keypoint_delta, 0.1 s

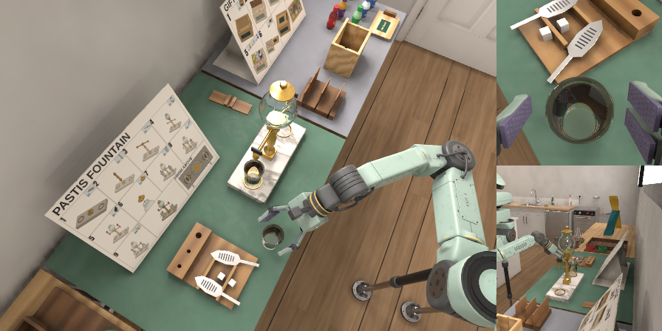R 109 877 223, -63 72 -30, -43 0 90, 88. Base. Camera 961, 4 90 44, 100 -4 0

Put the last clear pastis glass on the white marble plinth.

R500500500482500536517500464 B500500500
